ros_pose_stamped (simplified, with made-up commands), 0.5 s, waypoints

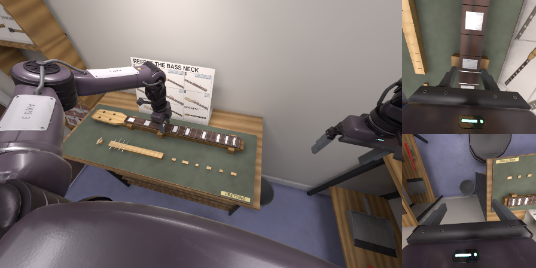R 419 -292 304, 0 0 -100, 0 100 0, 110. L 542 324 70, -4 0 -100, 100 1 -4, 59. Base. Head 16 54. Camera 125 19 680, 56 16 -82, 27 -96 0
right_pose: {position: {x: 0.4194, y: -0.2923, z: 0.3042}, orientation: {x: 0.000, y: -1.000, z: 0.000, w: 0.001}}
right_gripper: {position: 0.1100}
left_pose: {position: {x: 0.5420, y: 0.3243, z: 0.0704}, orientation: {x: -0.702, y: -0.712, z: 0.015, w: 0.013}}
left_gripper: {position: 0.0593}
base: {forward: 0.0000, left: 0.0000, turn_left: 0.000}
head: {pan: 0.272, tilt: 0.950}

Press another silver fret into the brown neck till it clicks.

right_pose: {position: {x: 0.4196, y: -0.2923, z: 0.3041}, orientation: {x: 0.000, y: -1.000, z: 0.000, w: 0.001}}
left_pose: {position: {x: 0.5420, y: 0.3246, z: 0.0634}, orientation: {x: -0.702, y: -0.712, z: 0.015, w: 0.013}}
left_gripper: {position: 0.0495}
